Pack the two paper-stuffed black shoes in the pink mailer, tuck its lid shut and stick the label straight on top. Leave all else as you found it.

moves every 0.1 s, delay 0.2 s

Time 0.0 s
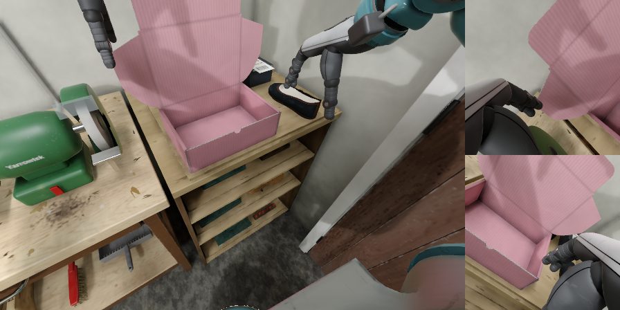C548 R535548331500600500460500592096t515488623i521606624m504606625e609536305 L447528336500600500540500408096t515512623i521394624m504394625e410506263 E476548

hold
E492503
E474508
E458514
E457514
E471510
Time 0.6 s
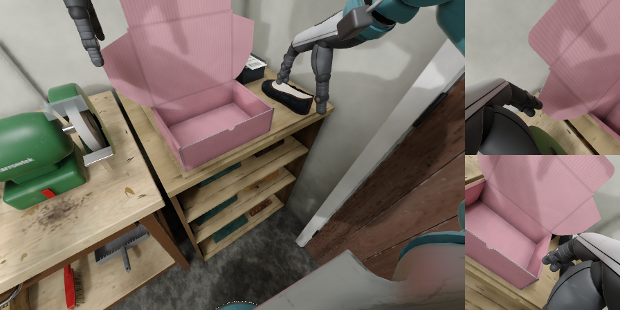C550 R523547335500600500450500586096t515488623i521606624m504606625e600535317 L435527330500600500550500414096t515512623i521394624m504394625e407505253 E470550

hold
hold
hold
hold
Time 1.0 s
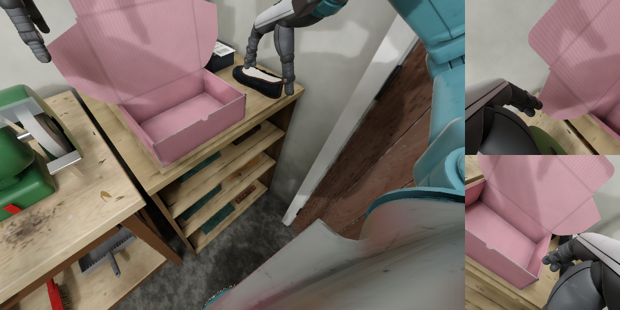C551 R516547337500600500443500582096t515488623i521606624m504606625e593534325 L428527325500600500557500418096t515512623i521394624m504394625e406505246 E466552

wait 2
R500499500 L500499500
R500494499e499498500 L501494499e502501502
R501487499e498493500 L501487499e503500504
R501481499e498487499 L501480499e505495504
R500476499e497482499 L500476499e507489503
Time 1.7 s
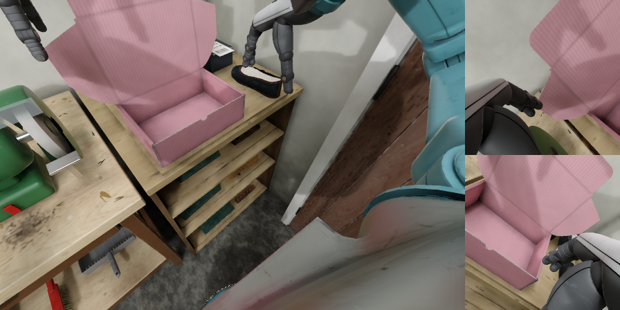C551 R515546338500600500443500582096t515488623i521606624m504606625e592535325 L428526326500600500557500418096t515512623i521394624m504394625e406507248 E466552

R500472500e495480500 L500472499e509485502
R500473500501500500500e495481500 L500473500e509484501
R500477500e497482499 L500477501e507485501
R500478500e498481498 L500477501e507484500
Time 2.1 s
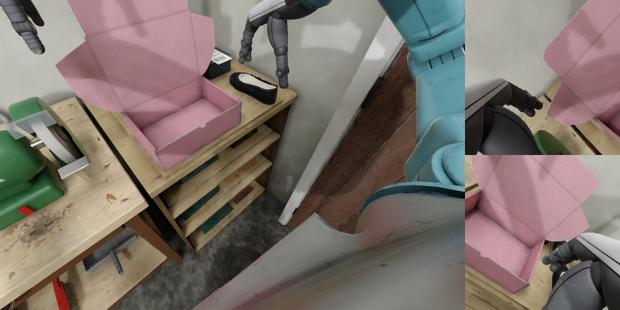C551 R513545341500600500443500582096t515488623i521606624m504606625e588537328 L426524328501600500557500418096t515512623i521394624m504394625e407511252 E466552

R500478500e499480498 L500478500e506483500
R500479500e498481498 L500479500e506484500
R499478500e498481498 L500479500e506484500
R499478501e498480498 L500478501e506483500
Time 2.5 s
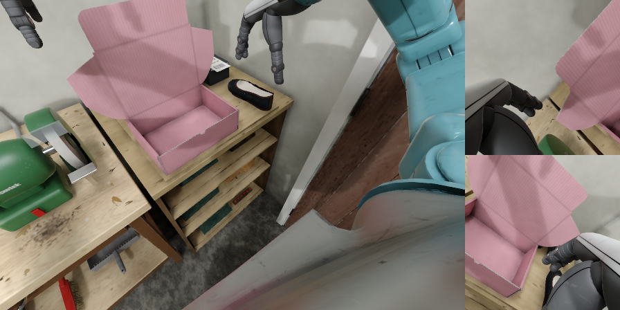C551 R511545343500600501443499582096t515488623i521606624m504606625e585538330 L424525331500600500557500418096t515512623i521394624m504394625e408513255 E466552

R500477501e498479498 L499477501e507483500
R500478500e498481498 L500479501e507484501
R500480500499500500500e499482498 L500481501e506486501
R499485501e501483497 L499485500e504489501
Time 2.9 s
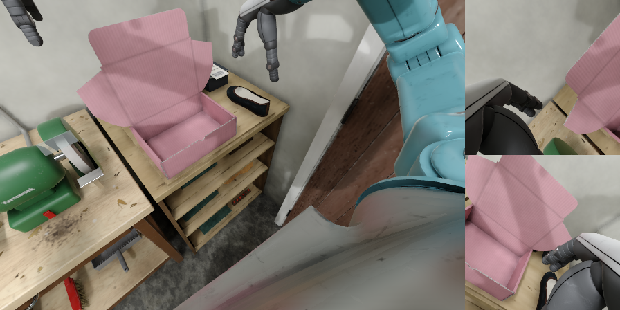C551 R510545346500600501443499582096t515488623i521606624m504606625e582540332 L422525334500600500557500418096t515512623i521394624m504394625e410516257 E466552

R499491501e500489498 L499491500e504496502
Re498498500 Le503502504
L500500501
hold
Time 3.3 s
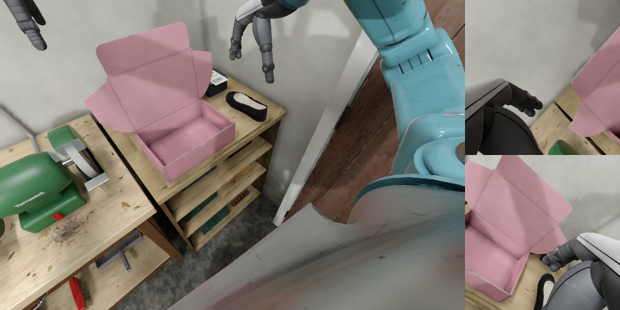C551 R509548347500600500443500582096t515488623i521606624m504606625e581542333 L421528335500600500557499418096t515512623i521394624m504394625e411520260 E466552

hold
hold
R493512504503503501500t500501500i500499500m500499500e504499498 L493510502503502497500t500499500i500501500m500501500e487507493
R485526510505506502500t500506501i500494501m500493500e504503498 L484522504506505494500t500494501i500506501m500507500e472515484
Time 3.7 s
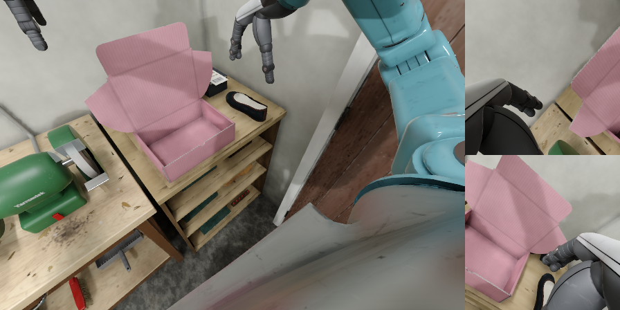C551 R509547347500600500443500582096t515488623i521606624m504606625e581542333 L421527335500600500557500418096t515512623i521394624m504394625e411520260 E466552

R476541514508508504500t500511501i500489501m500488500 L475537502509508491500t500489501i500511501m500512500e460531475
R470550517510510505500t500513501i500487501m500488500 L473545496512511488500t500485501i500514501m500512500
R468556519511512505500t500506500i500495500m500495500 L477550484514512486500t500487500i500512500m500512500
R467557519511512505500t500505500i500496500m500495500 L484547472514512486500t500488500i500511500m500512500
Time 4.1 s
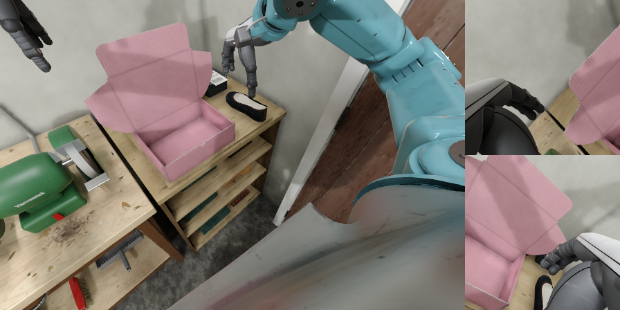C551 R500563353496599510453489588081t515499624i521594626m504595625e580547332 L413541336513599511548504412080t515501624i521406626m504405625e396533250 E466552

R467557518511512505500t500510500i500494500m500496500 L493541462513511487500t500487500i500511500m500512500
R469554518511511505500t500502500i500499500m500498500 L502534457511510488500t500489500i500511500m500512500
R475544515510509505500i500501500m500499500 L507524462509508491500t500495500i500502500m500501500
R482531510507507504500 L508515473506506494500t501482497i500511498m500505499
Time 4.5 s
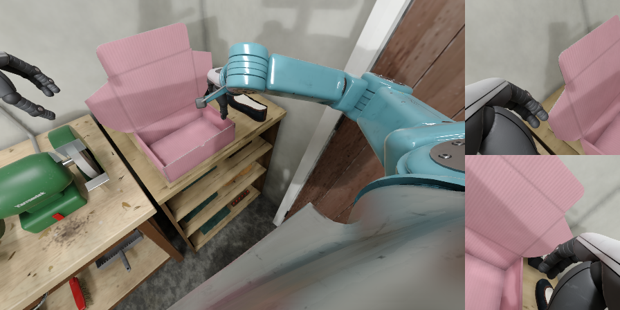C551 R486587362493596526470473591068t515507624i521588626m504590625e569563332 L410558322533591526535514407050t515485625i521421626m504420625e384557228 E466552

R491516506504504502500t500498500 L506507486t500499500i500503500m500503500
R497506502 Lt500492499i500509499m500506499
Lt499506501i500497501m500501501
hold
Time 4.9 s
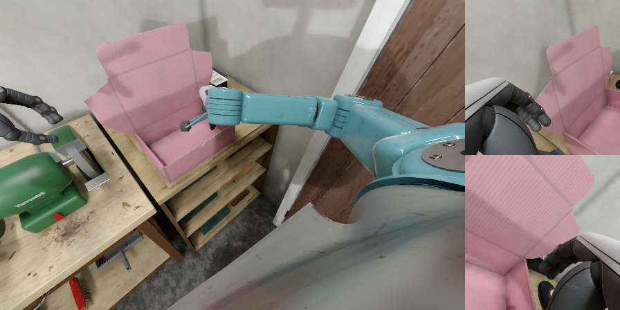C551 R481595365491594533477466591072t515504624i521590626m504590625e564569331 L413562315539587529531518407036t516477624i521428625m504425625e382563218 E466552

Lm500499500
Re499509496 Li500499500
Re496522490
Re493531484
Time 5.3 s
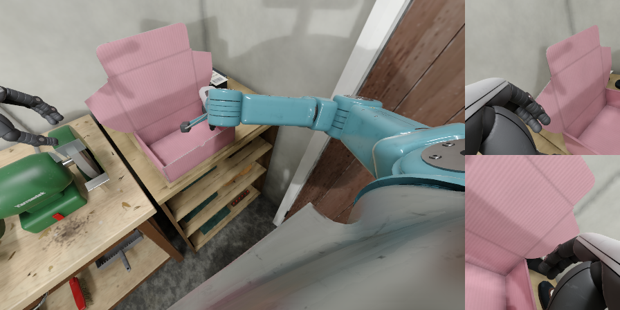C551 R481595365491594533476466591072t515504624i521590626m504590625e564570330 L413562315539587529531517406041t515481624i521425626m504425625e382563218 E466552

Re490533480
R500500501e488533477
R500500501e485533475
Re482532473
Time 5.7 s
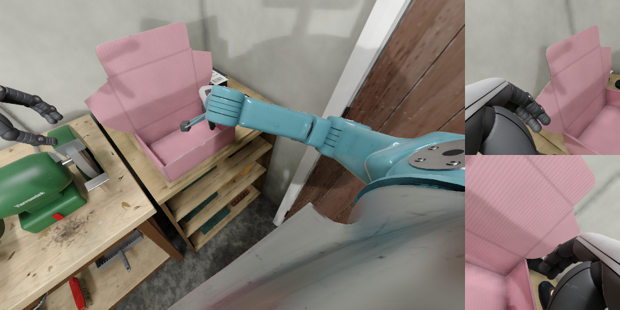C551 R481595365491594533476466591072t515504624i521590626m504590625e560583322 L413562315539587529531517406041t515481624i521425626m504425625e382563218 E466552

Re479531471
Re476528469
Re473525468
Re470522467
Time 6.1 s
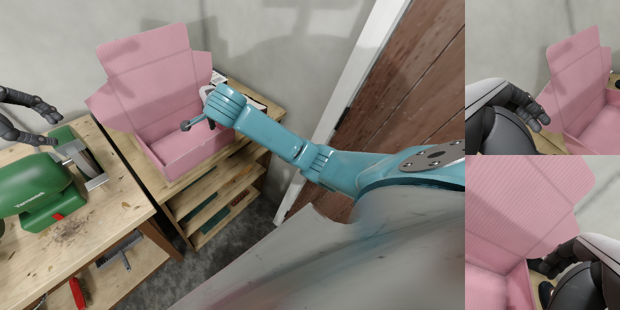C551 R481595365491594533476466591072t515504624i521590626m504590625e552596310 L413562315539587529531517406041t515481624i521425626m504425625e382563218 E466552

Re468519466
Re477511476
hold
hold
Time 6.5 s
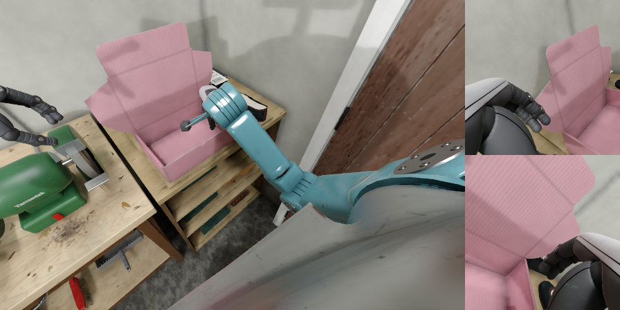C551 R481595365491594533476466591072t515504624i521590626m504590625e540603298 L413562315539587529531517406041t515481624i521425626m504425625e382563218 E466552

R503501501
R514506504499501503500e518502500
R527513508499502505500e531504495
R542519512498502508500
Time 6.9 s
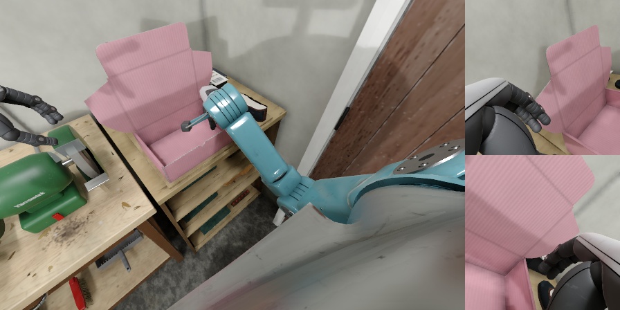C551 R485596366489594532478466592072t515504624i521590626m504590625e543604297 L413562315540587529531517406041t515481624i521425626m504425625e382563218 E466552

R552522512498502509500
R560522508497502509500
R564520504497503509500
R566517498498503509500
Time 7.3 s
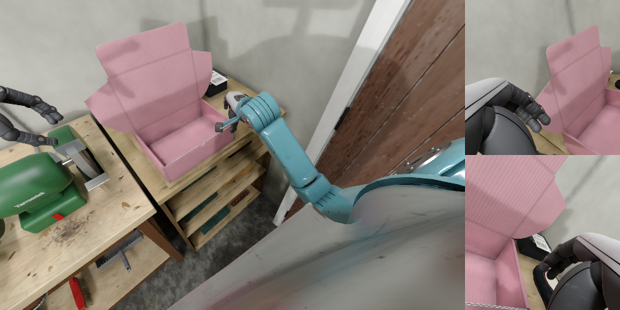C551 R503604370480593530484467593072t515504624i521590626m504590625e562606290 L413562315540587529531517406041t515481624i521425626m504425625e382563218 E466552

R567514492498503509500
R566509485498502508500
R565505480498502508500
R563501473497503509500
